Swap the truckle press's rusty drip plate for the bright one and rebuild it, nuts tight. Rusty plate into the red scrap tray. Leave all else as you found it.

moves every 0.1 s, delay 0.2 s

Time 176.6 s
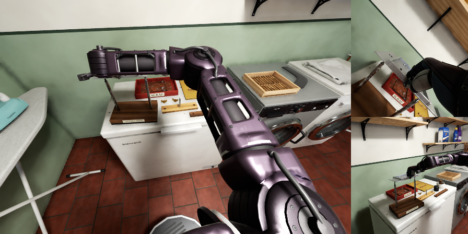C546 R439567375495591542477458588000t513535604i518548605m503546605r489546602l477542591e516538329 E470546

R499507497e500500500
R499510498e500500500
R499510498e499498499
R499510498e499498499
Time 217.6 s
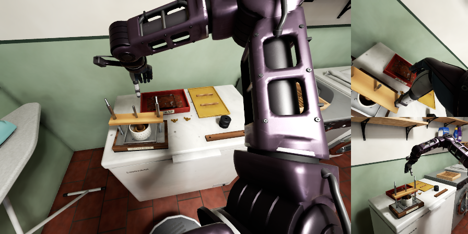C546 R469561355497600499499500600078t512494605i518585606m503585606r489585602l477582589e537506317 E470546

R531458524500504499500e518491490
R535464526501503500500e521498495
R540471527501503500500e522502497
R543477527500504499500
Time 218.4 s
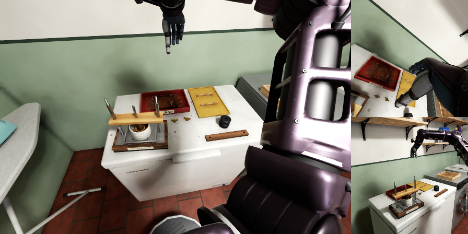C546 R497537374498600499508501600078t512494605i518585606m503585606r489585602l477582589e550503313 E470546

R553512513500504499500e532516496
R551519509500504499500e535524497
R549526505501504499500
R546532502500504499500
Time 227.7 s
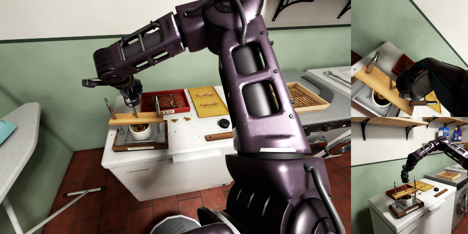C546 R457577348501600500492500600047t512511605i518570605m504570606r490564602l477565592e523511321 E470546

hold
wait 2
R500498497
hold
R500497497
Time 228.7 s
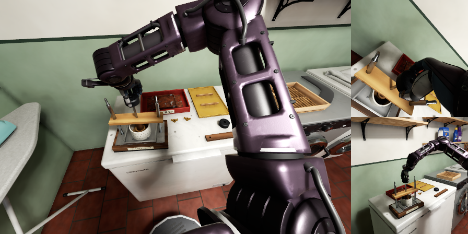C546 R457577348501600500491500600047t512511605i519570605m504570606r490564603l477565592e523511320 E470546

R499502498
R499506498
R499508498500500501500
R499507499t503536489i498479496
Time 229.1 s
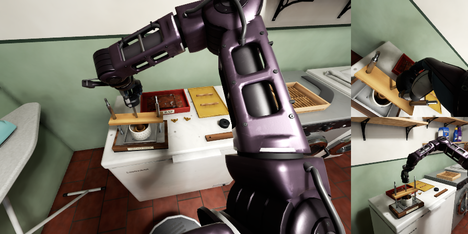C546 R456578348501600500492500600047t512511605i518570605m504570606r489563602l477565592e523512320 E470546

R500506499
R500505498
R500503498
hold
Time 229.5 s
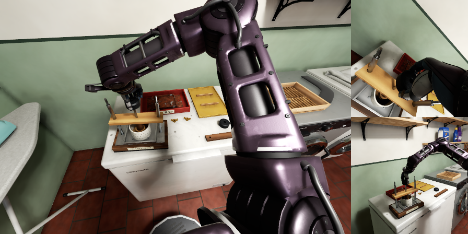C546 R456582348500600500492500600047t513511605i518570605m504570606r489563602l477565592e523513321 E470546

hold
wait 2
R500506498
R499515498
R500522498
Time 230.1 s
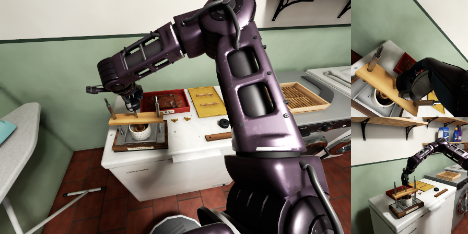C546 R456583348500600500492500600047t513511605i518570605m504570606r489563602l477565592e522514322 E470546

R499523499e492510504
R500522498
R500518498
R500512498
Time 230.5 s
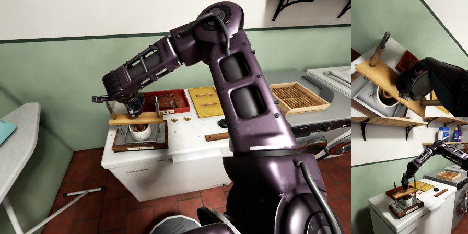C546 R456594348500600500492500600047t513511605i518570605m504570606r489563602l477565592e520519324 E470546

R500508498
hold
hold
hold
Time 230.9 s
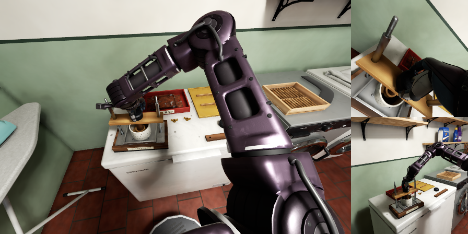C546 R456598348500600500492500600047t513511605i518570605m504570606r489563602l477565592e519521325 E470546

R500499499t501528494i499484498m500489498r501498500
Rt500510499i499495500m500496500r500499500
Rt500499500i500501500m500501500r500501500l500501500
Rt500497500i500503500m501503500r500503500l500504500
Rt500496500i500505500m501505500r500506500l500505500
Rt500483498i500516499m500517499r500519500l500515498
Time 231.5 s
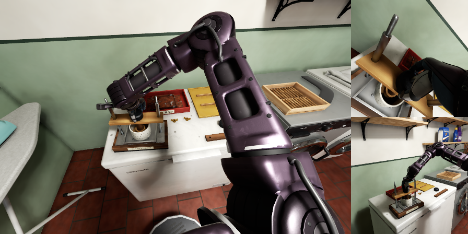C546 R456598348500600500492500600050t513509605i518572606m503571606r489564602l477565592e519522325 E470546

Rt500485499i500513500m500512500r500517500
Rt500491499i500506499m499505499
R499498498t500499500i500497500l500504498
R499490498t500503501i500497500
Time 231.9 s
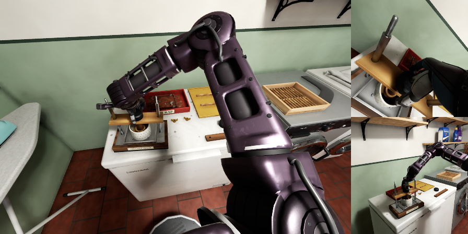C546 R456598348500600500492500600079t513494604i518587605m504585606r489581603l477580590e519522325 E470546

R499480498t500499501i500502499m500502500r500502500l500504498
R500471499
R500469499r500502500e506482492
R500471499
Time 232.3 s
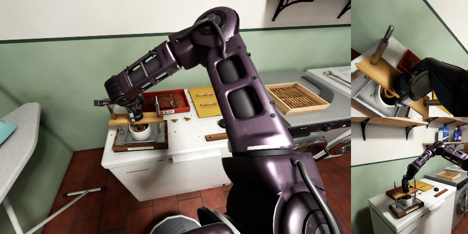C546 R456593348500600500492500600074t513495605i518580607m503583605r489584602l477581589e520520325 E470546

R499475498
R499485498
hold
R500499499
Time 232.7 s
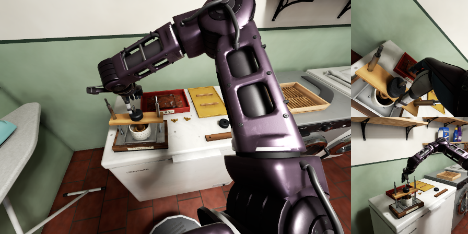C546 R456582348500600500492500600076t513494604i518581607m503585605r489585602l477584588e522514322 E470546

hold
hold
R500497499
R499491499e499491500
R499482499e499482500
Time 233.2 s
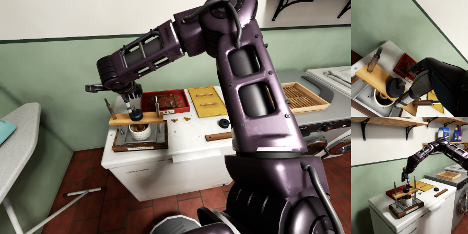C546 R456582348500600500492500600076t513494604i518581607m503585605r489585602l477584588e522513322 E470546

R499475498e500476500
R500472498e501475499
R500473498e501476499
R500478499e500478500
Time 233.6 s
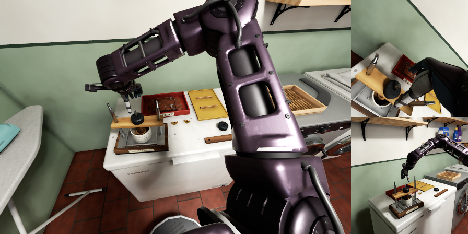C546 R456581348500600500492500600077t513494604i518581607m503585605r489585602l477584588e522514321 E470546

R500487499e498484502
hold
R499499498
hold
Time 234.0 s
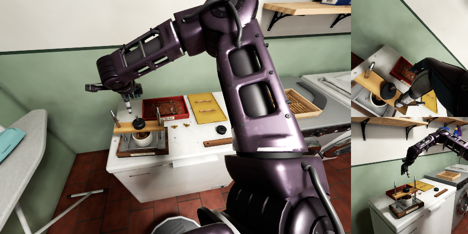C546 R456582348500600500492500600077t513494604i518581607m503585605r489585602l477584588e522514321 E470546

hold
hold
R506502508501501500500
R513505519
R522510531500502500500
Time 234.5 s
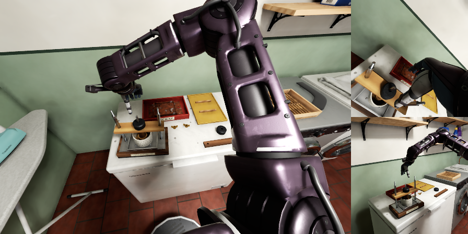C546 R456582348500600500492500600077t513494604i518581607m503585605r489585602l477584588e522513322 E470546

R529513538500502500500
R535514540500503500500
R539514536500504500500e532522509
R543515531500504500500i500503499e537526508
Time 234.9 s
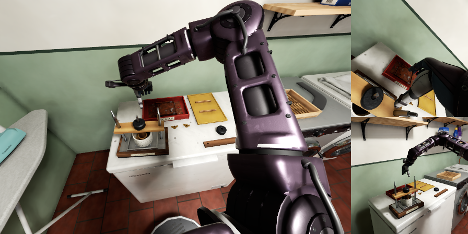C546 R466586362500600500494500600077t513494604i518582607m503585605r489585602l477584588e529518325 E470546

R548516526501505500500e540527505
R550516520501505500500e540521500
R552517514500505499500e543524497
R553518509500506499500
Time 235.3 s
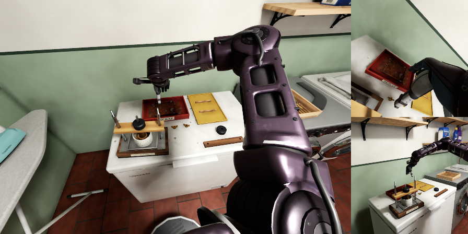C546 R484593374500600500500500600077t513494604i518582607m503585605r489585602l477584588e543527327 E470546

R553519506500506500500
R553519502501507500500e540522488
R553520499500507500500
R552521496500508499500
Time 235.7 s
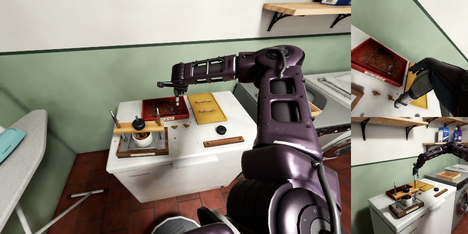C546 R505600378500600500508500600077t513494604i518581607m503585605r489585602l477584588e559536325 E470546

R551523495500508499500
R551525493500508499500
R551526492500509500500
R549528490500510500500e528520479
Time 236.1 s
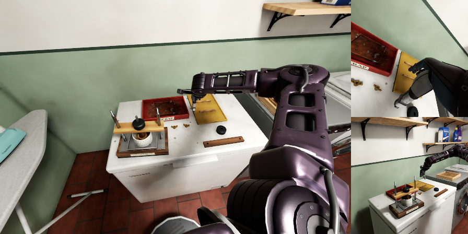C546 R526609378500600500519500598077t513494604i518582606m503585605r489585602l477584588e574544319 E470546

R548530490500510500500e524519480
R546532489500510499500
R545533489500511500500
R542535489500511500500
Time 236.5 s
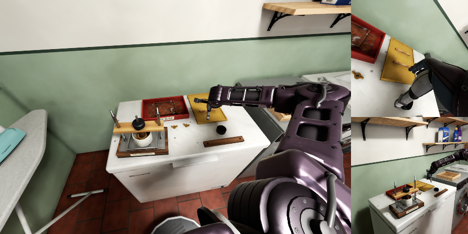C546 R546621374500600499532500595077t513494604i518582606m503585605r489585602l477584588e585551311 E470546

R539534490500511500500
R531528492500509499500
R521519495501507499500
R510510497
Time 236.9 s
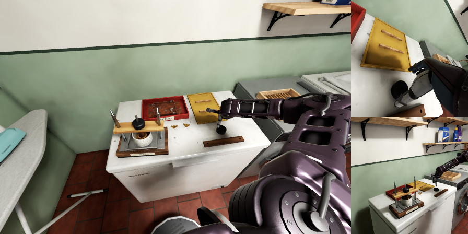C546 R563634370500600499546501589077t513494604i518582606m503585605r489585602l477584588e590555306 E470546

R502503498500501500500
hold
R499499500
hold
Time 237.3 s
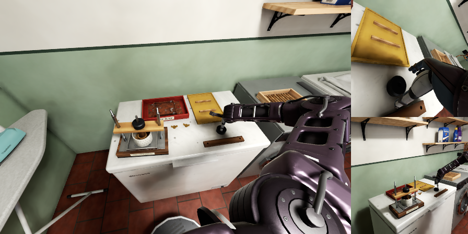C546 R567638369500600500550500587077t513494604i518582606m503585605r489585602l477584588e590556305 E470546

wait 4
R499500500
hold
R499500500
hold
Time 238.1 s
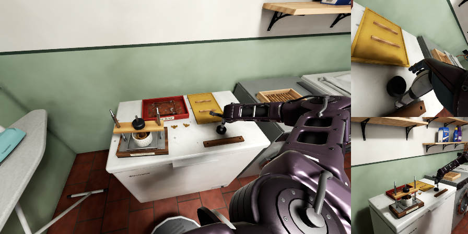C546 R567638370500600500549500587077t513494605i518583606m503585605r489585602l477584588e590556305 E470546

hold
hold
R498508500
R498518500
R498525500500501500500e489511509
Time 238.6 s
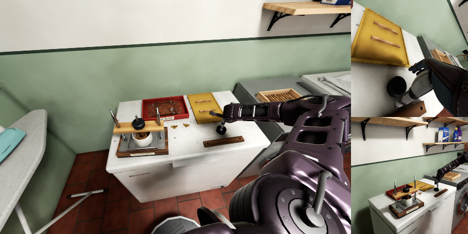C546 R567639370500600500550500587077t513494605i518583606m503585605r489585602l477584588e590556306 E470546

R499525500e490512509
R499522498
R499515499
R499507499
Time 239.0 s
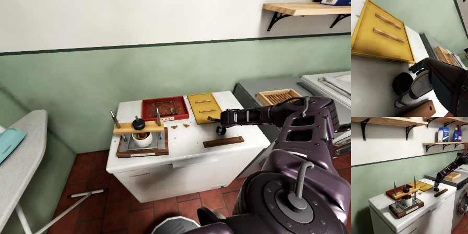C546 R566649370500600499550500586077t513494605i518583606m503585605r489585602l477584588e586559309 E470546

hold
hold
Rt500506500i500499499m500494500r500495500l500495502
Rt500512500i500493499m500488500r500489500l500489504
Rm500488500r500489500l500489503
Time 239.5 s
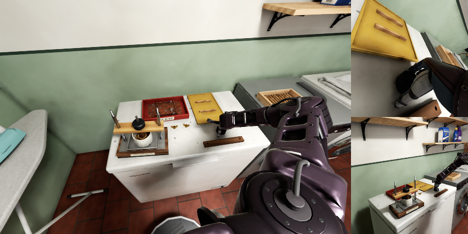C546 R566652370500600500550500586076t513495605i518582606m503584605r489584602l477583589e584561311 E470546

Rt500510499m500488500r500489500l500488501
Rt500511500i500493499m500488500r500489500
Rt500505500i500489500m500501500r500493500
Rt500501500i500492500m500499500r500497500l499503499
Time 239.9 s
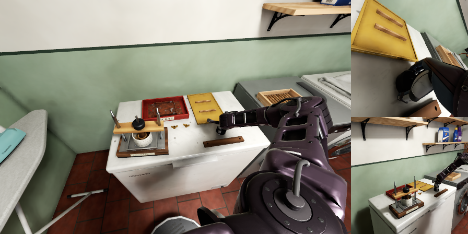C546 R566652370500600500550500586054t513507604i518575605m503572605r489572602l478567593e584561311 E470546

Rt500518498m500495499
Rt502536491i500487499m500489498
Rt504547483i499480497m500487497
Rt504544483i499478496m500486496
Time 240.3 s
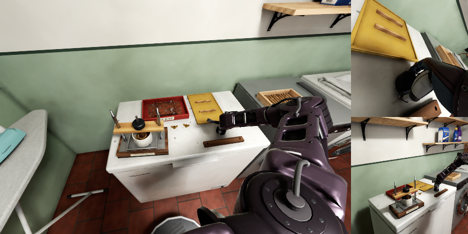C546 R566652370500600500550500586049t513509604i518570606m503570605r489567602l477568592e584561311 E470546

R500494500t505544483i499474495m501482496r500498500l500497500
R500489500t504542483m501481496
R499483500m501480496
R499482499
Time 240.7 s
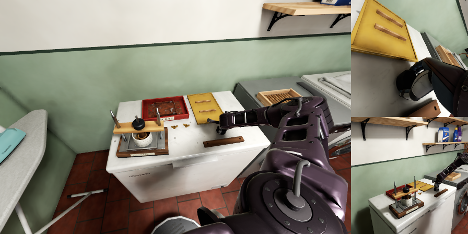C546 R566651370500600499550500586047t513513604i517572606m503572605r489566602l477567592e584561310 E470546

R499485498r501493499
hold
Rt503540485i500474495m501481496
Rt502539485i500475495m501482496r500498499
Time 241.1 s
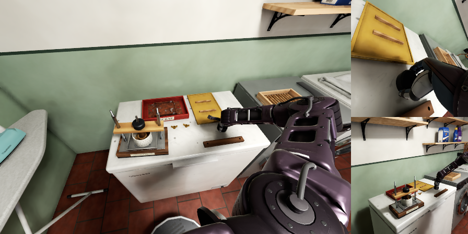C546 R566646370500600500550500586047t513513605i517572606m503572606r489565602l477566592e587559308 E470546

Rt502538486i500476496m501483496
Rt501537487i500478496
Rt501536488m500484496r500497500
Rt501535489i500479497
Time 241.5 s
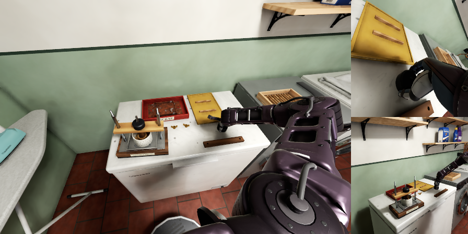C546 R566646370500600499550500586047t514512605i517571605m504571606r489564602l477566592e587559308 E470546

Rt501534489i499480497m500485497
R495494498500499500500t501533490i499481497r501499500
R488488497500498500500r501500500
R478480495501497500500
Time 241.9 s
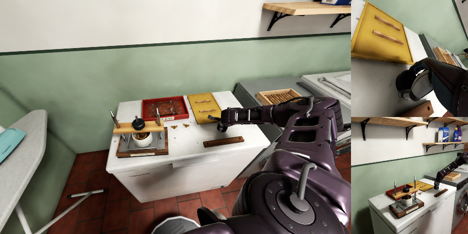C546 R566646370500600499550500586047t513512605i518571605m503571606r489564602l477566592e587559308 E470546

R469472493501495500500t501534490i500480497r500498499
R464467492500494500500t501535489r500496499
R463466492500494500500t501536489i500479497m501484497
R468471492500495500500t501536488
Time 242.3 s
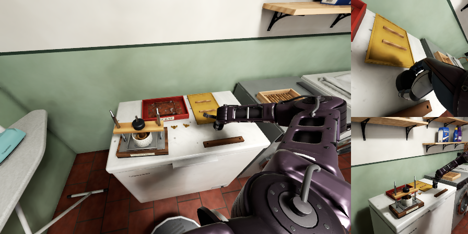C546 R557638368500600500545500589047t513512605i517571605m503571606r489564602l477566592e588557307 E470546

R475478494500496500500r501498500
R485486496
R493493498t502537488m500484496
Rr500496499
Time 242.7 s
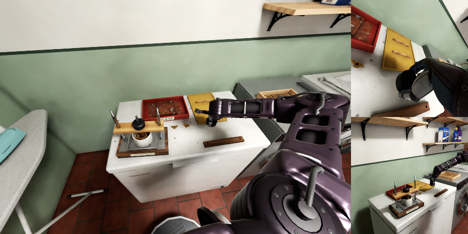C546 R546628366500600500540500592047t513512604i518571605m504571606r489564602l477566592e588556308 E470546

R499498499
hold
hold
R499503499r501498500e500503500
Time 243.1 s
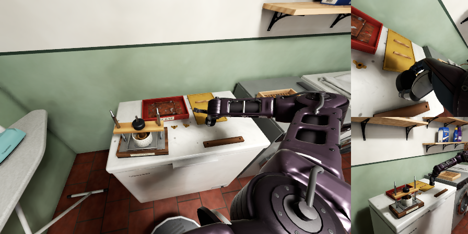C546 R545627366500600500540500592047t512512605i518571605m504571606r489564602l477566592e587555308 E470546

R499511499e500510500
R500520499e499516501
R500520499e500518501
R499520499e500520500
R499520499e501522499
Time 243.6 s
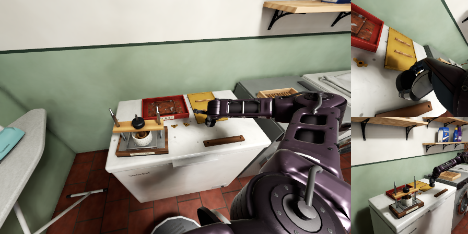C546 R545629366500600500540500592047t512512605i518571605m504571606r490564602l477566592e587556309 E470546

R499518498e501522499
R500511499e503519497
hold
R499498499
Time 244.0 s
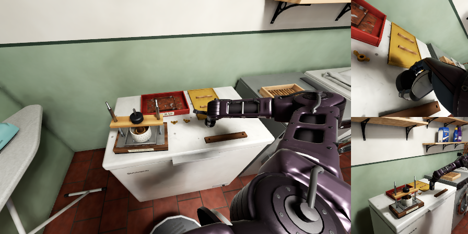C546 R545629366500600500540500592047t512512605i518571605m504571606r490564602l477566592e586555309 E470546

Rt503537488r500496500
hold
hold
R490495503500498500500t503537488r500500499
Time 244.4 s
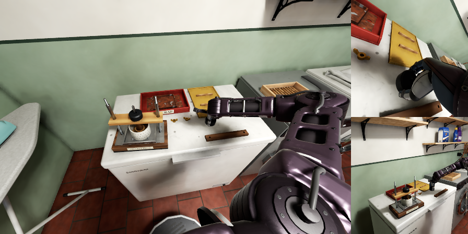C546 R545627366500600500540500592047t513512605i518571605m504571606r490564602l477566592e587555309 E470546

R478490507500497500500
R464484513500496500500
R455480517500495499500r500496500
R451476518500494500500
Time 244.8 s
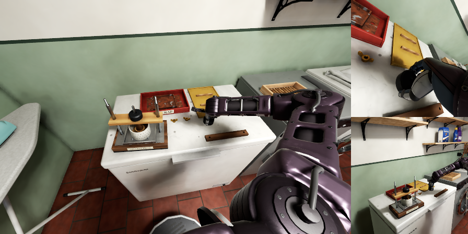C546 R541626367500600500538500593047t513512605i518571605m504571606r489565602l477566592e584555311 E470546

R451473518500494500500e468490524
R453469517501494500500r501499500e466489521
R453467515501493500500r501501500e465484519
R455464512501493500500e467477515
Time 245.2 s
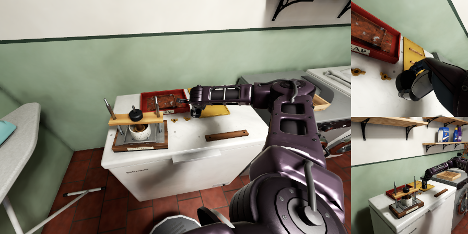C546 R523618374500600499531501595047t513512605i518571605m504571606r489564602l477566592e573553320 E470546

R457460510500493500500r500498500e467471512
R459457507500494500500r500496499e468468508
R461456504500494500500e469468505
R462454499501494500500r500499500e471468502
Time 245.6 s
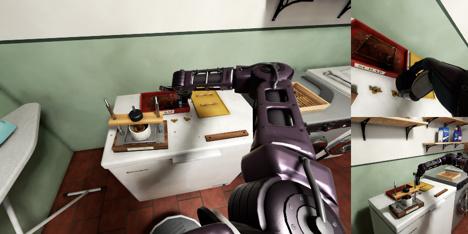C546 R505604380501600500522500598047t513512605i518571605m504571606r490565602l477566592e559544327 E470546

R463453495501493500500e473468499
R463455488501493500500e474467496
R463459482500493500500e475469494
R462465473500493500500e476470492
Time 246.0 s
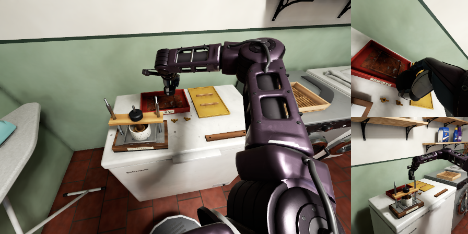C546 R489587381501600500513500599047t514512605i518571605m504571606r489564602l477566592e547531328 E470546

R462474465500494500500e476472490
R462486458500494500500e477477491
R464496455500493500500e476479490
R466505455500493500500e475484492
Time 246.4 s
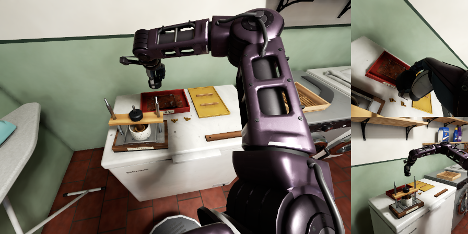C546 R474573371501600500504500600047t514512605i518571605m504571606r489564602l477566592e537519325 E470546

R469510457500494500500e476491494
R475511465500495501500e480497497
R483508475500496500500
R492503487
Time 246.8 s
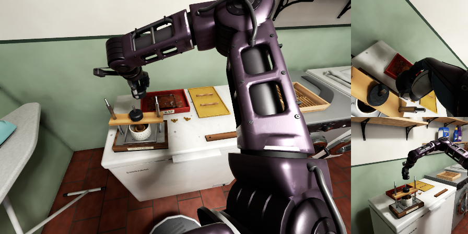C546 R461575354501600500495500600047t514512605i518571605m504571606r489564602l477566592e527513322 E470546

hold
R500498498
hold
hold
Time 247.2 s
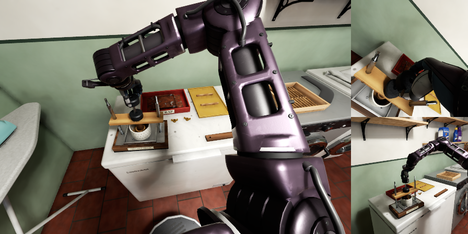C546 R457578348501600500491500600047t514512605i518571605m504571606r489564602l477566592e523512321 E470546

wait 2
R500497498
hold
R500498497
Rt501537488r501498500
R500498498
hold
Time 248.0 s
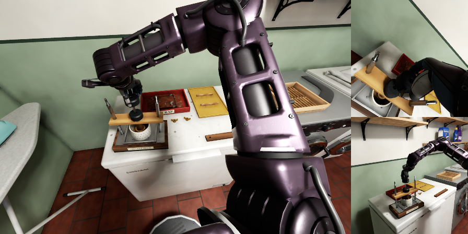C546 R457578348501600500491500600047t514512605i518571605m504571606r489564602l477566592e523512321 E470546

R500499499500500501500
R499503498
R499507498500501501500
R499507498
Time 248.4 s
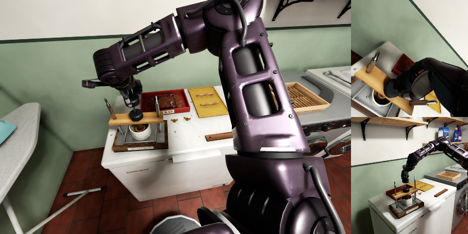C546 R457578348501600500491500600047t513512605i518571605m504571606r490564603l477566592e524512321 E470546

R499506498
R500506498
R500505498
hold
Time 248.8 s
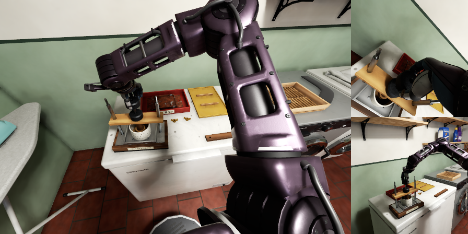C546 R456581348500600500492500600047t513512605i518571605m504571606r490564603l477566592e523514322 E470546

hold
hold
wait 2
R500505499
R500512499
